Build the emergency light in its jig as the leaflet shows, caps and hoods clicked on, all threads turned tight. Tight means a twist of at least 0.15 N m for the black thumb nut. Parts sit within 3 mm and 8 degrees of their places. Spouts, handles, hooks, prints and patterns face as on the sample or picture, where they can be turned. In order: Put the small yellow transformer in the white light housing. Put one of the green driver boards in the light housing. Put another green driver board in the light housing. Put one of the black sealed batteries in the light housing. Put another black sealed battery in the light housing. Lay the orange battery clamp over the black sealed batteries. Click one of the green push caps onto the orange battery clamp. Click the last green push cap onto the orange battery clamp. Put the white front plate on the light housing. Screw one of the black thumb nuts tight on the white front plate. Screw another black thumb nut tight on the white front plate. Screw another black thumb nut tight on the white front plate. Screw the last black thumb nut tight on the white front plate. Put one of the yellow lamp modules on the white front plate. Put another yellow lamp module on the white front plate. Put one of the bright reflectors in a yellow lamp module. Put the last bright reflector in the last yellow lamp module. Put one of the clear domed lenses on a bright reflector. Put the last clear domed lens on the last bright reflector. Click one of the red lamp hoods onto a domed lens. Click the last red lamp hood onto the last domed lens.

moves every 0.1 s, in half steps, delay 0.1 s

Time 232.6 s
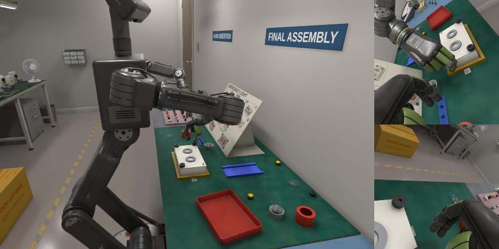C522 R506623505494600505422492562030t511528623i523572625m506573625r490540566l479540559e533556417 L498602551501600499458501591061t515491625i523415626m506416625r490460566l478461560e422538598

R466500463500496500500t503491501
R451500488499496502500t506495501
R450498515499496502500t508500501
R467498536499496502500t510507501e496500549
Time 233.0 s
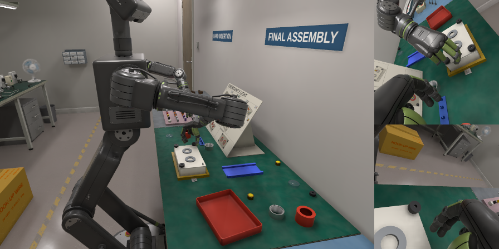C522 R500623502494600505420492560052t508505624i523572625m506573625r490540566l479540559e533556416 L498602551501600499458501591061t515491625i523415626m506416625r490460566l478461560e422538598

R493500547499496502500t511517500
R517500536t508526500
R530500511502496501500t501533499
R529498484504496502500t495535498
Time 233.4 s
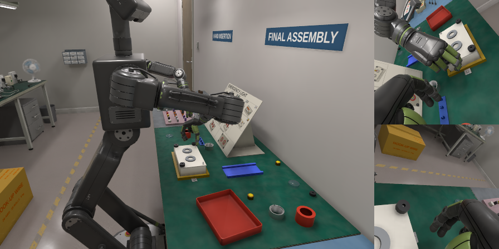C522 R504623506494600503419494558050t528507625i523572625m506573625r490540566l479540559e533556422 L498602551501600499458501591061t515491625i523415626m506416625r490460566l478461560e422538598

R516498468504496502500t492531496
R491500466502494501500t491525495
R466498472t492518495e503494477
R449496491502496501500t495514496e502494501
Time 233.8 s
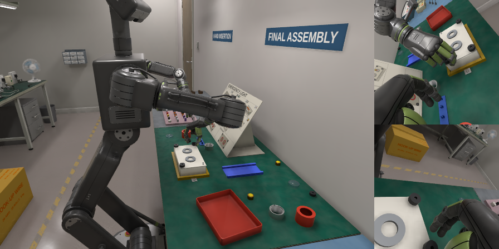C522 R505624500494600504417493556032t514525624i523572625m506573625r490540566l479540559e533556416 L498602551500600499457501591061t515491625i523415626m506416625r490460566l478461560e422538598

R441496516501496503500t500514497
R456496537501494503500t504518497
R482498551501494503500t505526496
R509498545501494503500t503533495
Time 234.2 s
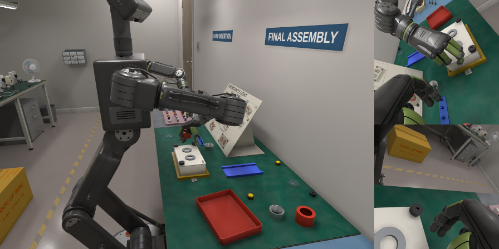C522 R501623504495600503416494553049t517508625i523572625m506573625r490540566l479540559e533556422 L499602550501600499458501591061t515491625i523415626m506416625r490460566l478461560e421538598

R526502520t499535494
R528506490503496503500t495533493
R516506468503494503500t494525493e502506470
R503502467t493516495e503500473
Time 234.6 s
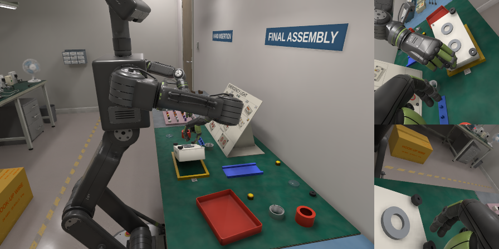C522 R506623503494600503414493551024t519533622i523572625m506573625r490540566l479540559e533557420 L498602551501600499457501590061t515491625i523415626m506416625r490460566l478461560e421538598

R496500483t494510496
Rt493508497
Rt492506498
R494492508t492505498
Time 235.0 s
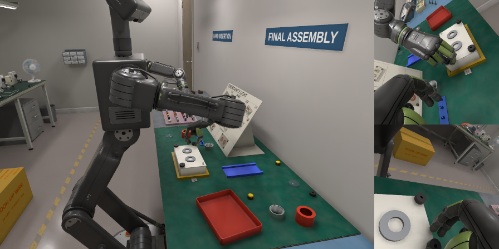C522 R507624500493600503414493550026t518531623i523572625m506573625r490540566l479540559e533557418 L498602551501600499458501591061t515491625i523415626m506416625r490460566l478461560e422538598

R499496508500500496500t495499500i500497500m500495500
R506500507496500489500t497496501
R507502505497500488500t497496501i500497500m500495500
Ri500497501m500495500
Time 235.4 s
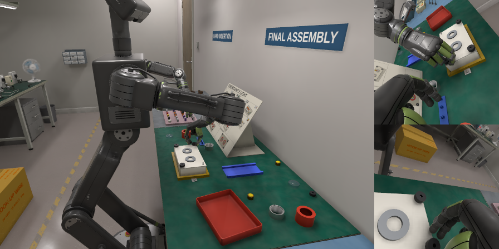C522 R507625501499600501414498550026t516527624i523569625m506568625r490540566l479540559e533555420 L498602551501600499458501591061t515491625i523415626m506416625r490460566l478461560e422538598

R501498498499500497500i500497500m500495500
Rt500499500i500496500m500495500
Ri500495500m500495500
Rm500495500
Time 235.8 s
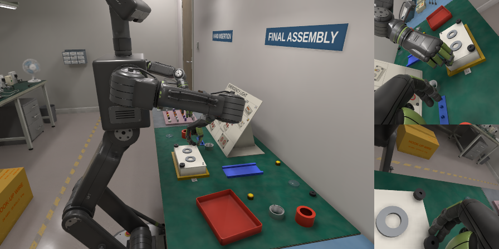C522 R508625501500600500414500550023t515526624i524565625m506562625r490540566l479540559e533555420 L498602551501600499458501591061t515491625i523415626m506416625r490460566l478461560e422538598

Ri500496500m500495500
R499500497500502500500t500502500i500499500m500499500
R500500496500508500500t501510498i499496499m500496498r500500499l500500499
R500498496500516500500t502519495i499492497m499492496r500500497l500500497
R502498496500534500500t502523492i498489496m499489494
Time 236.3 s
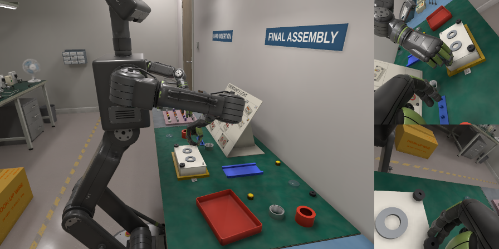C522 R508625501499600500416500554016t515529624i523562625m506560625r490540565l479540558e533555418 L498602551501600499458501591061t515491625i523415626m506416625r490460566l478461560e422538598

R500500496501556498500r500500497e508470471
R500498496501566498500t504522492i498488496m500487494r500500497l501501498
R499498497500562500500t507521493l501501498
R499498497500558500500t509521493r500500497l501501498e504470491
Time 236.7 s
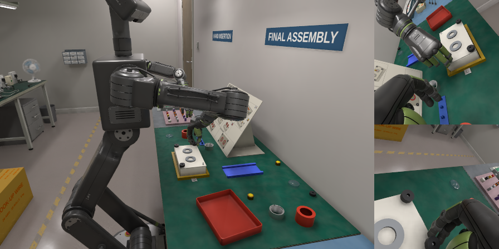C522 R508625500500600500443500582013t510532623i524560625m507560625r490540561l479540555e535547413 L498602551501600499458501591061t515491625i523415626m506416625r490460566l478461560e422538598

R500498496500556500500t510522493r500501497l500500498e499502482
R500500496500558500500e492544468
R500500496500562500500t512522492m498486493r500501498l500500498e485570463
R501500494500568500500
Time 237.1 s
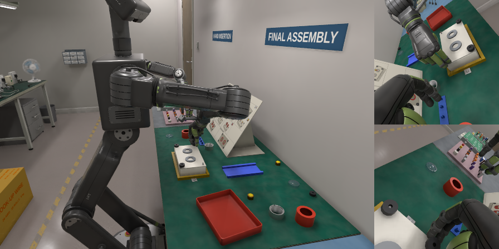C522 R507625500499600500481500598013t508532623i524559624m508560625r490541558l478541553e534554407 L498602551501600499458501591061t515491625i523415626m506416625r490460566l478461560e422538598

R500500496498574499500t515522492m498485493r500501498l500501498
R500500496499578497500
R501498494501570498500t518521493m498482492r500501499
R501498494500542500500t520521493m498481491r500501499
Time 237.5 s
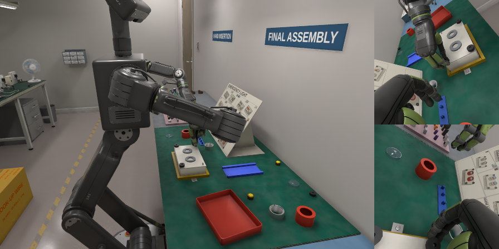C522 R507625500500600500532500595012t506533622i524558624m508563627r490542556l478541551e528569406 L498602551501600499458501591061t515491625i523415626m506416625r490460566l478461560e422538598

R498498495498516499500t521520493m497479489
R498498495
Ri497490496m499483491
Rt516520492i497487495m502494497
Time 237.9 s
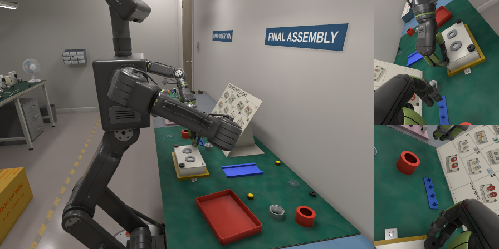C522 R508625500500600501543499590007t508534622i525560625m502553623r490543556l478542551e528571406 L498602551501600499458501591061t515491625i523415626m506416625r490460566l478461560e422538598

Rt509509498i498494498m501498499
R494496499t498500500i499500500m498500500
Rt499497500i499502500m498502500
Rt500495500i500504500m499503500
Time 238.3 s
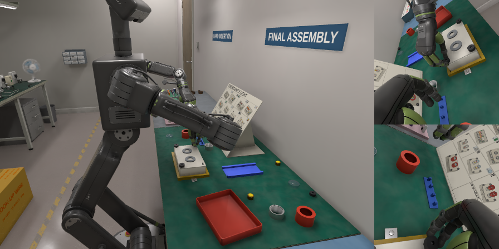C522 R507624500500600500543500590010t507534623i525561625m503556624r490543556l478542551e528571407 L498602551501600499458501591061t515491625i523415626m506416625r490460566l478461560e422538598

R498496499500496500500t504492501i500507500m499510500r500499502l500499502
R498496499500488500500t506492501i499508500m500513501r500499503l500499503
R501498498500460500500t505495501i499504500m502511501r500498507l501498506e516460494
R499502497498424499500t504498501m503504501l500500504
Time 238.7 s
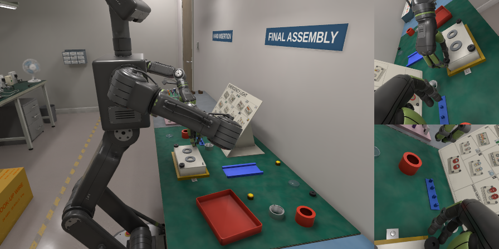C522 R507624500500600500536500593027t512526623i525569625m503567624r490542558l478541553e529567406 L498602551501600499458501591061t515491625i523415626m506416625r490460566l478461560e422538598

R502498496500416500500l500500502
R501496498502428501500m502499500r500500502l500500502
R500496500502436501500t501500500r500500502
R500498500500440500500r500500502
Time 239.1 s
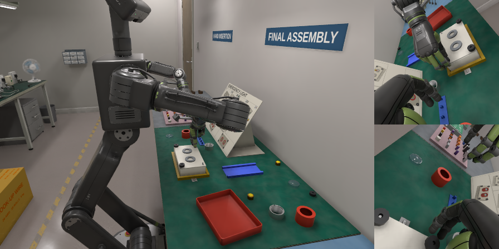C522 R507625500500600499481501598029t514525624i524569625m506569625r490540563l478540557e535550408 L498602551501600499458501591061t515491625i523415626m506416625r490460566l478461560e422538598

R503498499500442500500r500500502l500500502
R500498500500442500500e494532513
R498498499502442501500e487568505
R498498495501456503500l501499501e488558508
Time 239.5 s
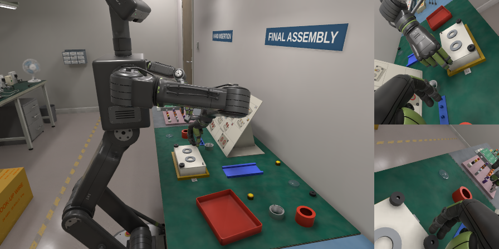C522 R508625501500600499442501581029t515525624i524569625m506569625r490540566l478540559e534554412 L498602551501600499458501591061t515491625i523415626m506416625r490460566l478461560e422537598

R500498496500478500500
hold
R498498499500500500500
hold
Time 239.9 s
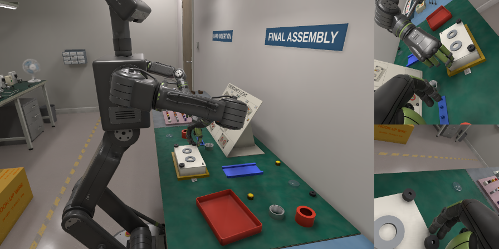C522 R508624500500600500430500572029t515525624i524569625m506569625r490540566l479539560e533557413 L498602551501600499458501591061t515491625i523415626m506416625r490460566l478461560e422538598

hold
Rt500504500i500496500m500496500
hold
R498500499i500496500m500496500
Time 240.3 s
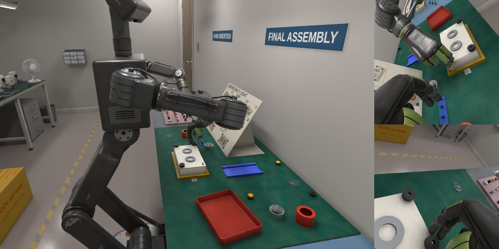C522 R508625500500600500431500572024t515527624i524566625m506566625r490540566l479539560e533557413 L498602551501600499458501591061t515491625i523415626m506416625r490460566l478461560e422538598

Rt500503500i500496500m500496500
Rt500503500i500496500m500496500
R499498497500502500500t500503500i499496500m500496500
R499498497500510500500t500504500i499501500m500496500
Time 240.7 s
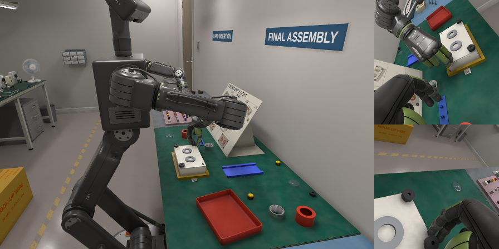C522 R508625501499600500431500572017t515530624i524563626m506561625r490540566l479539560e533557413 L498602551501600499458501591061t515491625i523415626m506416625r490460566l478461560e422538598

R500500496500518500500t500504500m500496500
R500500496501534498500t501500500i500499500m500500499
R500500496501554498500t502509497i499492498m500495497r500500499l500500498
R498502495500568500500t503518494i499488497m499490495r500500497l500500497e495514467
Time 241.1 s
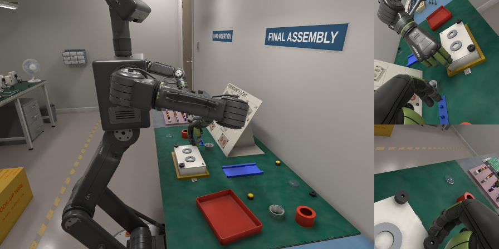C522 R508625500500600500451500587016t514531624i524563626m506561625r490540566l479539560e534554409 L498602551501600499458501591061t515491625i523415626m506416625r490460566l478461560e422538598

R496500494500574500500t504524491i498487496m499487495l501500497e480560461
R496500494500576500500t507523491i498487496r500500497l501501497
R498500495500576500500t510523492r500500497
R498500495500576500500t514522492m499488494l500500498
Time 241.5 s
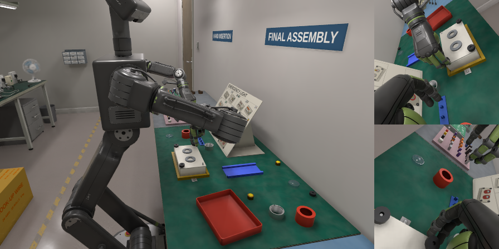C522 R507625500499600500503500600011t506535622i525561625m506560625r491540562l479540556e529567403 L498602551501600499458501591061t515491625i523415626m506416625r490460566l478461560e422538598

R499500497500578500500t516522492i496488495m499487494r500500497l500500498
R500498496501562498500
R500498496499532497500t518522491i497490496r500500497l500501498
R497498497498510499500
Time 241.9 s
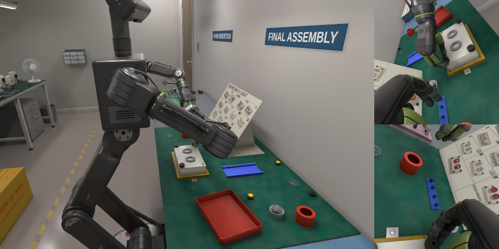C522 R508625500500600500543500590008t506536622i524560625m505559625r491540559l479540553e524577405 L498602551501600499458501591061t515491625i523415626m506416625r490460566l478461560e422538598

Rt519521492i497488496r499501498l500501498
hold
Rt510511497i498493498m500494497
R497496497t499500500i500499500m500501500r501499501l500500501
Rt499498500i500502500m500502500
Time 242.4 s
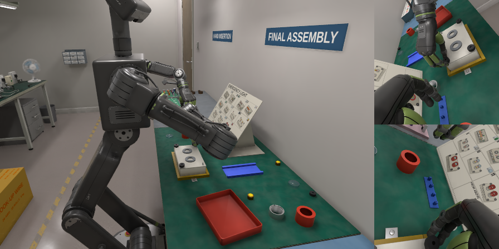C522 R508625500500600500543500590009t506536622i525561625m505559625r490541557l479541552e524577405 L498602551501600499458501591061t515491625i523415626m506416625r490460566l478461560e422538598

R499496497t500496500i500504500m500503500
Rt504488501i500511500m500510500r500500502l500500502
R499496497500500500500t507487502i500513500m500512500r499500503
Rt507490502i499507500m501509500r499499503
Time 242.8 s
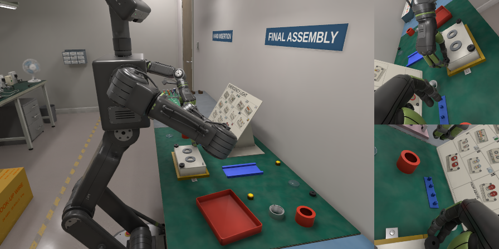C522 R507624500500600500544500590024t507528623i525568625m505567625r491540559l478541554e524577405 L498602551501600499458501591061t515491625i523415626m506416625r490460566l478461560e422538598

Rt506496501m501503500r499501504l501498503
R504492495500504500500r500501504l501498503
R512484488501510498500t502500500l501499503
R526482476501516498500r500500502l500500502
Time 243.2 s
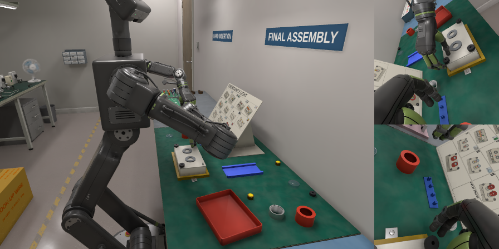C522 R508623499500600500546500589036t514521624i524573625m506573625r490540564l479539557e524577404 L498602551501600499458501591061t515491625i523415626m506416625r490460566l478461560e422538598

R544486463501524498500t501500500r500500502l500500502
R558492451502532496500 L502492490
R566500443502536496500 L510480478498502499500
R568502442503536497500 L520474459492504499500
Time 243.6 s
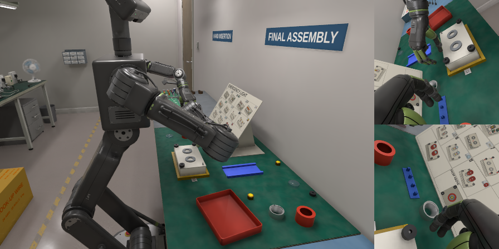C522 R519621491502600501562499578036t515521624i524573625m506573625r490540566l479539559e523576395 L499601550501600499458501591061t515491625i523415626m506416625r490460566l478461560e423538598

R571504441503536497500 L533478438487504501500
R571504441502538496500e491492459 L542484422487504501500
R571504441501538498500 L546488413485506500500e585494504
R568504442503536497500 L547490407483506499500e592492498
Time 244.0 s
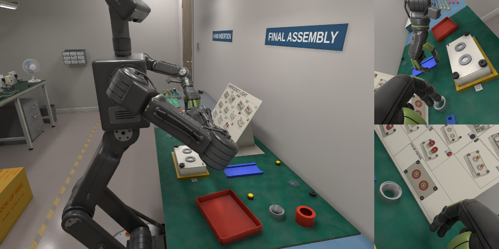C522 R534622479504600502581496558036t515521624i524573625m506573625r490540566l479539559e521574386 L507597536500599490461510592061t515491625i523415626m506416625r490460566l478461560e438537599

R568504442503536497500 L549490408483506499500e595496493
R568504442503538497500 L547490407483506499500e594502484
R568504442503538497500 L547490407484504497500e593504477
R568504442503536497500 L546492409484504497500e588506473
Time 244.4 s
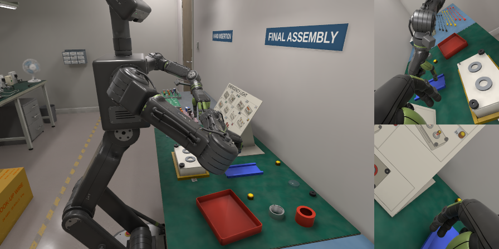C522 R550624467506600503594494533036t515521624i524573625m506573625r490540566l479539559e518574380 L517595516499597477465521591061t515491625i523415626m506416625r490460566l478461560e459537596

R568504442503536497500 L544494414484504497500e584514467
R568504442503536497500 L538498427486504498500e567518470
R568502444503536497500 L528506445488504497500e550522474
R568502444505538498500 L518506464493502497500
